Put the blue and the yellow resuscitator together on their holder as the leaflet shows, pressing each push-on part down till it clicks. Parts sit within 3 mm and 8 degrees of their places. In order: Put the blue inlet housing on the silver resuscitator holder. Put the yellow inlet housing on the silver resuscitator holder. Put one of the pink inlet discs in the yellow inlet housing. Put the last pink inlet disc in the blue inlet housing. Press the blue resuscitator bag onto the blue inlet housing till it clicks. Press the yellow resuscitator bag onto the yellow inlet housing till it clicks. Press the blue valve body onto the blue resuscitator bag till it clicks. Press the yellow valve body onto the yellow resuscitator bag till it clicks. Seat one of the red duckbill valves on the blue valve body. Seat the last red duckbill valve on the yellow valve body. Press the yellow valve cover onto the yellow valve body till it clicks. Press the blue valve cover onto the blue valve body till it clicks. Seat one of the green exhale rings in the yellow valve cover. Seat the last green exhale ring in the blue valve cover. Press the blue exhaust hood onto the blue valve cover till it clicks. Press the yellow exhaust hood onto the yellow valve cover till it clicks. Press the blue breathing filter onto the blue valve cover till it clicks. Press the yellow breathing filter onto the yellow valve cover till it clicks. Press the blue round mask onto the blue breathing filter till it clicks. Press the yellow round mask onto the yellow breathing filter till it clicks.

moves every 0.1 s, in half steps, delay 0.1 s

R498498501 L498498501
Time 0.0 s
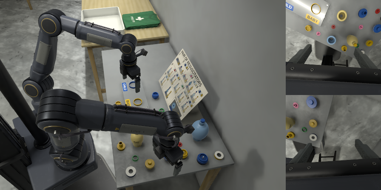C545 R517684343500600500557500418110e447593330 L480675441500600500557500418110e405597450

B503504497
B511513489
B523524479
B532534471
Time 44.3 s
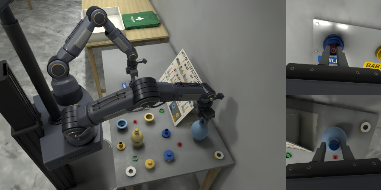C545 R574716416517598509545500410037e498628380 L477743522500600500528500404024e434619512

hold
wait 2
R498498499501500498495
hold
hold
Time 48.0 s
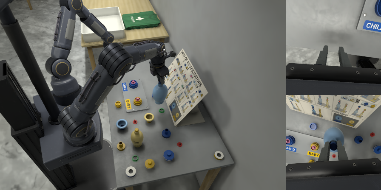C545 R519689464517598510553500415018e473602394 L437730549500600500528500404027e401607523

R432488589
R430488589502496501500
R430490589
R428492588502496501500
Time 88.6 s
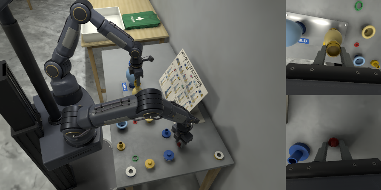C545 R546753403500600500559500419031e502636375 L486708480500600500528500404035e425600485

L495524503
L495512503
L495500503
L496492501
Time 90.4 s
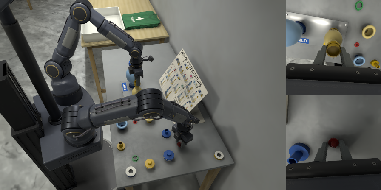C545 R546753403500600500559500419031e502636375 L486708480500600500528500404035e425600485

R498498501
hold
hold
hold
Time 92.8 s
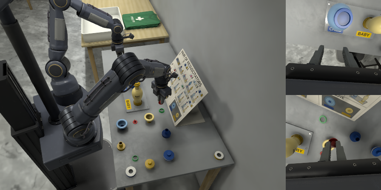C545 R519713450504600503562500422013e483610393 L456697523500600500528500404048e395593501

R447448587503496497500 L440516583
R447446589503496497500 L441518581
R447446587503498497500 L450514569
R445446589503498497500 L458512555
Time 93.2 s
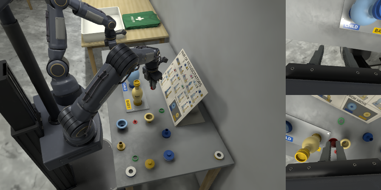C545 R508702469506600505564500423013e477607402 L443701540500600500528500404048e392594505

R445450587503498497500e481506547 L474506534
R445452589503496497500e481510553 L482502520
R446458591 L492500508
R443464594502498499500
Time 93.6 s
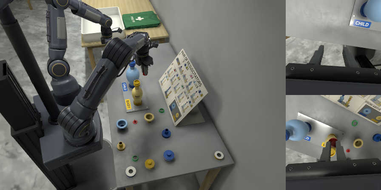C545 R496692488509599507565499424013e472608412 L437703549500600500528500404048e391595508

R441476596504498499500
R441486594505498497500
R447500587
R452514578502498499500
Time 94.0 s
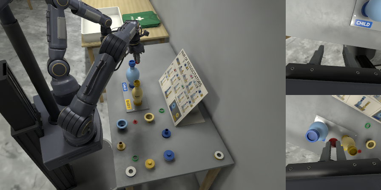C545 R484686508509599508566500425013e466612427 L437703550500600500528500404048e391595508

R463530558
R475538537
R489536516
R495526505
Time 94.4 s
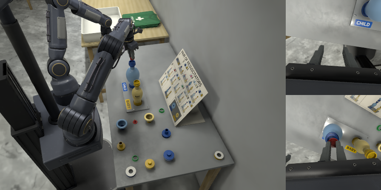C545 R477692521510599509567500426013e461620439 L437703550500600500528500404048e391595508

R499512498
hold
hold
hold
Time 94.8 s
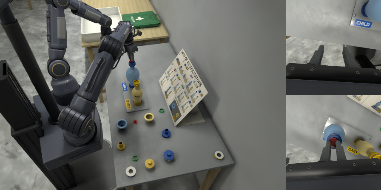C545 R476696522510599509567500426013e461622440 L437703550500600500528500404048e391595508

hold
hold
R500498494 L499498496
hold
L501496496
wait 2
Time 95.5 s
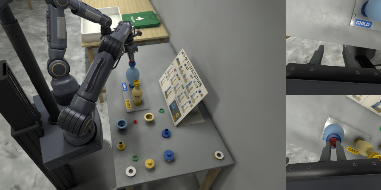C545 R476696521510599509567500426013e461621439 L437703549500600500528500404048e391595508

R501502498
R501506498
R501506496
R499504496
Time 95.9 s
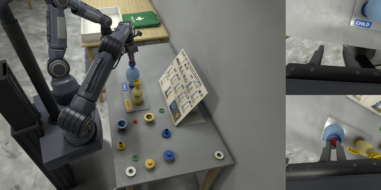C545 R476696521510599509567500426013e461622440 L437703549500600500528500404048e391595508

R497500495
R495500495498500501500
R495502495495500505500
R497504497491500510500
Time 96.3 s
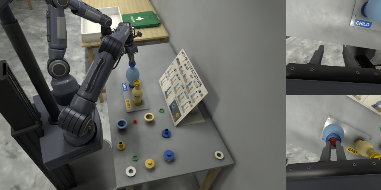C545 R476697521510599509567500426013e461622440 L437703549500600500528500404048e391595508

R501504498488500513500
R502506499488500513500
R502506499494500509500
R501506498497500503500
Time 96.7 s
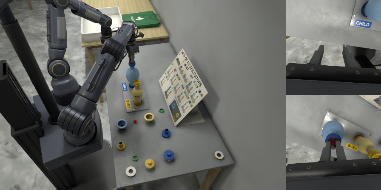C545 R476698521501600501567500426013e463628444 L437703550500600500528500404048e391595508

hold
R499502498
hold
hold
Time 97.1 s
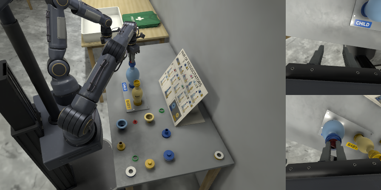C545 R476699521500600500567500426013e463630445 L437703549500600500528500404048e391595508

R499498498500500500514
hold
hold
hold
hold
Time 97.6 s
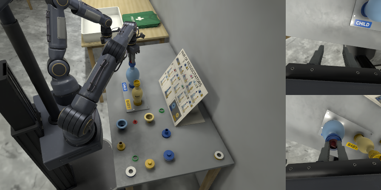C545 R476699521500600500567500426025e463630445 L437703549500600500528500404048e391595508

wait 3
R499484496
R499470496
R499454489
R499448479502498499512 L499498496500500500483
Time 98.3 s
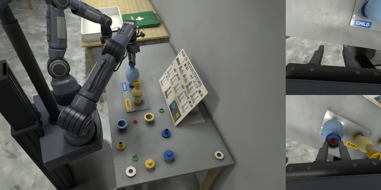C545 R476697521500600500567500426027e462629445 L437703549500600500528500404048e391595508

R499452456503494497500 L503500488
R499466434505486495500 L506500477
R500482409508478492500e525422401 L515504459
R500498394511474489500 L522506444500498500500
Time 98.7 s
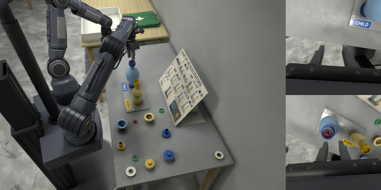C545 R476688513502600502571500429029e464618435 L438703548500600500528500404038e391595507

R497516389513470489500 L526510426500496500500
R493530388515468490500 L529512415
R493538397515468492500 L530514411500496500500
R493540403515466492500 L530516411500496500500
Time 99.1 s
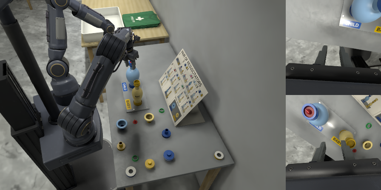C545 R476691492509599513584500445039e467604411 L443705534500600500530500405031e393594504

R493540413517466492500 L529518410500496500500
R492542417519464493500 L530520406501496498500
R492538423518466495500 L527520410501496498500
R491538425518466495500 L527522410500496500500
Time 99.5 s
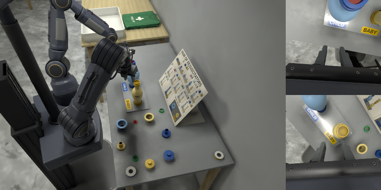C545 R475699473510596528595500467039e467598393 L450709515500600500533500406031e398593501

R490536429519466497500 L528524412498496499500
R490536431519466499500 L529526410498496499500
R490536429519466499500 L528528412500496500500
R489536427519466499500 L529528415500494500500
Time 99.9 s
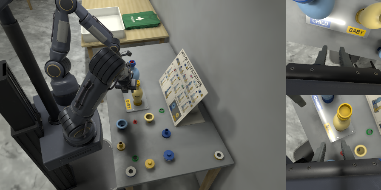C545 R474707459503591542600500492039e469598379 L456715497500600500536500407031e407594495

R489536427518468501500e540546405 L528528421
R491536427516470502500e540558399 L526526428498496499500e548514453
R490538423516472502500e535570387 L525528430e549516449
R488542416516474502500e523580378 L528528429501496498500e549520451
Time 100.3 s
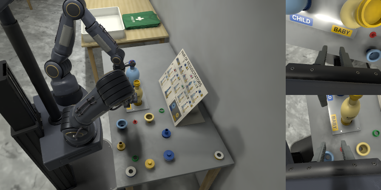C545 R472715444492584553599500515039e476607360 L462721480500600500539500408031e419597485

R483548408515474504500e506586373 L531534425501496498500e551526450
R483550404514476504500e485588374 L533538426500496500500e552530446
R481550404512480503500e462586380 L535540426498496499500e551536443
R479552401508484502500e444578392 L535542426e548540445
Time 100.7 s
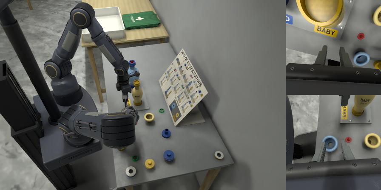C545 R469724425479578560594500533039e478625334 L469728465500600501542501409031e429602474

R480548405505486504500 L536544429
R482542414503488503500 L539548434500498500500
R485532432502492501500 L536544443
R488522453500496500500 L529540454499498498500
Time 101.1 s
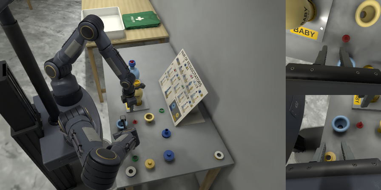C545 R466734406471574561591500542039e465639314 L477737450500600500543501410031e439611462

R493512473500496500500 L522530466499498498500
R497504489 L513518481
L509510490
hold
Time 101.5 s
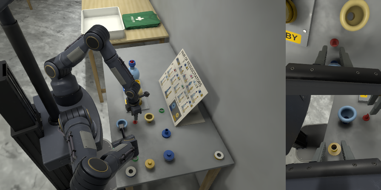C545 R464737399470573561589500545039e460641310 L482744443500600500544500410031e444618456

L498500499
hold
hold
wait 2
R497500503 L497498503
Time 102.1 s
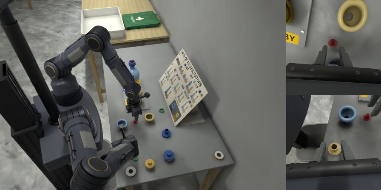C545 R464737399470573561589500545039e460641310 L482745442500600500544500410031e445619456

hold
R497500503
L498500501
hold
hold
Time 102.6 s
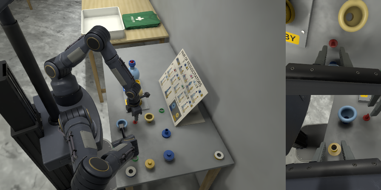C545 R464737399470573561589500545039e461641310 L482745442500600500544500410031e445618456

L498506501
L498516501
L498526499
L498534499
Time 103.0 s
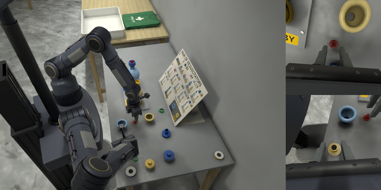C545 R464737399470573561589500545039e461641310 L482747442500600500544500410031e446620456

L498530501
L498520501
hold
hold
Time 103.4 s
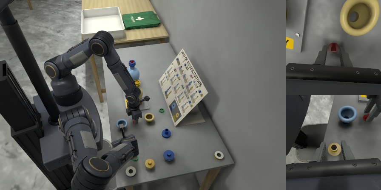C545 R464737399470573561589500545039e461641310 L482753442500600500544500410031e449624455

L500498500500500500469
hold
hold
hold
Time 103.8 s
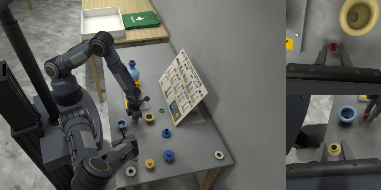C545 R464737399470573561589500545039e461641310 L482753442500600500544500410031e449624454

hold
hold
hold
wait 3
L498488501
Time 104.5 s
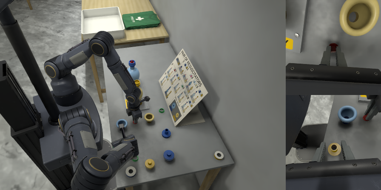C545 R464737399470573561589500545039e461641310 L482753442500600500544500410012e449624454

L498472501
L498446506
L499424512501504498500
L499406520501508498500
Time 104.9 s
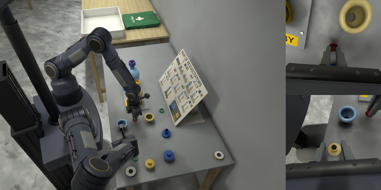C545 R464737399470573561589500545039e461641310 L482745443500600500544500410012e446620456

L499398527503512497500
L501398535504518495500
L503398542502522492500
L502400546502526492500
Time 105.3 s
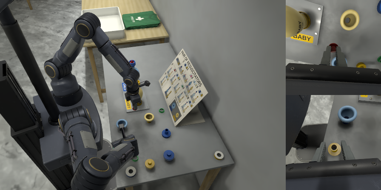C545 R464737399470573561589500545039e461641310 L483725449504600501534500406012e435607463

L501398548504526493500
L502404552504524493500
L505412559502522494500
L505430566502518494500
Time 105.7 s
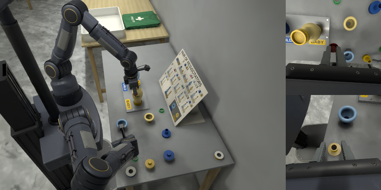C545 R464737399470573561589500545039e461641310 L484704459510599502517500401012e421597474

L503446571502516494500
L503472571501512496500
L505494566501510498500
L503516551501506498500
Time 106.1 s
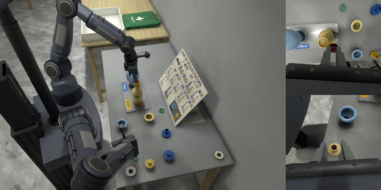C545 R464737399470573561589500545039e461641310 L485695474513599501506500400012e413594484

L501528535501504498500
L499530520501502498500
L498522508
hold
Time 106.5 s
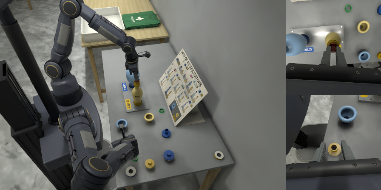C545 R464737399470573561589500545039e461641310 L486701480514599501503500400012e415595487

hold
hold
R498506501 L498502501
R499516502 L496506501
R500532500 L496508501
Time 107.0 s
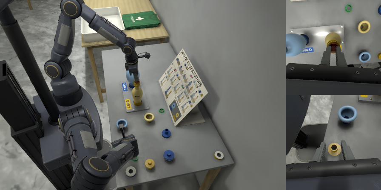C545 R464738399470573561589500545039e461642310 L486702480514599501504500400012e416596487

R498542499
R498542501 L496502501
R498534501 L494500500499500502500
R500524500 L494502500500500508500
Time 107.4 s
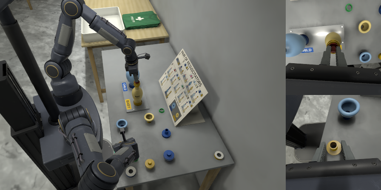C545 R464746399469573561589500545039e465649310 L485703480514599501504500400012e416596487

R500514500 L496504501499500512500
R498508499 L500506500500500516500
L502506501499500518500
L500506500499500512500
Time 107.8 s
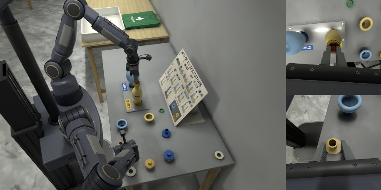C545 R464750399469573561589500545039e467652310 L485704480506600500504500400012e420598487

L499508502
hold
L498500501500500500500
hold
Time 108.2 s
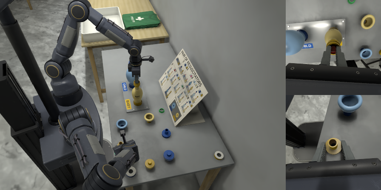C545 R464750399470573561589500545039e467652310 L485706480500600500504500400012e423599487

hold
R498498501500500500470 L498500501500500500514
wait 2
L498498499
hold
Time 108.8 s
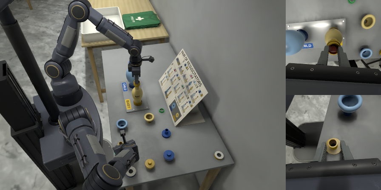C545 R464750399469573561589500545027e467652310 L485706480500600500504500400027e423600487

hold
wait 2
R499486502 L498486501
R499468504 L497472503
R500442515 L494456507
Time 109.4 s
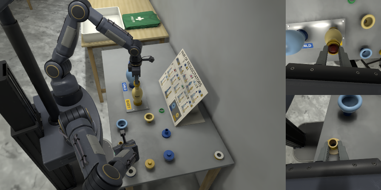C545 R465749399469573561589500545020e466651310 L485705480500600500504500400026e423599487

R504422530500502500500 L486450513
R511410551498502499500 L475450531
R515408566498504499500 L464456550500498500500
R518414579500504500500 L451470572500496500500
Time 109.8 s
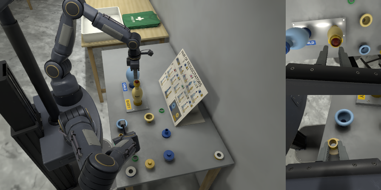C545 R466734405470574560590500544020e466639314 L483695483500600500504500400026e416596489

R519422584500506500500 L441482581500496500500
R520426588499506498500 L437496588500494500500
R521426591499506498500 L434504592500492500500
R523428591499508498500 L436512590500490500500
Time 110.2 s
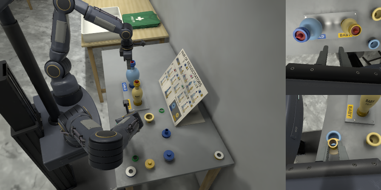C545 R470718422473575560591500541020e471626326 L472691499501600500507500400026e404593495

R523428591498508499500 L436516590500490500500
R521428589496508499500 L436520590502490501500
R520428586496508499500 L437522588501490502500
R523430591497508497500 L437522588500490500500
